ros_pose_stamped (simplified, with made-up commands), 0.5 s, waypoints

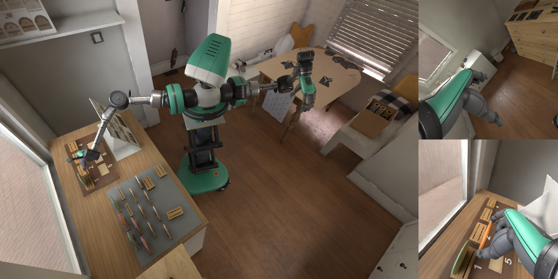R 150 -821 164, 9 -38 -92, -94 -35 5, 49, tips 15 4 125, 15 91 126, 6 44 67, -10 41 60, -21 40 54. L 344 393 591, 0 0 -100, -100 0 0, 96, tips 15 12 123, 21 -106 124, 4 -106 125, -13 -107 122, -28 -104 102. Base. Camera 955 -322 1268, -57 23 -79, 29 95 6
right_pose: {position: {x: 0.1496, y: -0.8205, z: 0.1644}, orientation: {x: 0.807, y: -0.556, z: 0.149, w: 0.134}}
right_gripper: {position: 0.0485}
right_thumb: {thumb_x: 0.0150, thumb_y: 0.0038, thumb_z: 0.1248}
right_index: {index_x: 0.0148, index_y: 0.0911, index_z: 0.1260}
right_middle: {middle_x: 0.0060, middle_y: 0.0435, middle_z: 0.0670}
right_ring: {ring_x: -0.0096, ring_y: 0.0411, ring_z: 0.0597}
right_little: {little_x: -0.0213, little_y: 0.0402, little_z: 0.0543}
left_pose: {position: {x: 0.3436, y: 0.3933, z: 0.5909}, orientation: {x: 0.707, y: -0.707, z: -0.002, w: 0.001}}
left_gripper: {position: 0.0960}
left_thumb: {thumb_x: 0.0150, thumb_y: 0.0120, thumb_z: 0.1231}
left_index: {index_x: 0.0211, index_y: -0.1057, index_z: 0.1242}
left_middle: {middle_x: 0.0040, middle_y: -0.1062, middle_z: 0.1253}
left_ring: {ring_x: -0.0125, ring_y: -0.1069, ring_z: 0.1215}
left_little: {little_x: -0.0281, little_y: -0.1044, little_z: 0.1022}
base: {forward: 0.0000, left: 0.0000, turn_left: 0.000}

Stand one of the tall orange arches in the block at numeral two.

right_pose: {position: {x: 0.1012, y: -0.8715, z: 0.1489}, orientation: {x: 0.804, y: -0.551, z: 0.152, w: 0.164}}
right_gripper: {position: 0.0338}
right_thumb: {thumb_x: 0.0151, thumb_y: 0.0089, thumb_z: 0.1252}
right_index: {index_x: 0.0150, index_y: 0.0860, index_z: 0.1264}
right_middle: {middle_x: 0.0060, middle_y: 0.0435, middle_z: 0.0683}
right_ring: {ring_x: -0.0097, ring_y: 0.0412, ring_z: 0.0594}
right_little: {little_x: -0.0209, little_y: 0.0402, little_z: 0.0543}
left_pose: {position: {x: 0.3427, y: 0.3924, z: 0.5914}, orientation: {x: 0.707, y: -0.707, z: 0.000, w: 0.000}}
base: {forward: 0.0002, left: 0.0004, turn_left: 0.000}
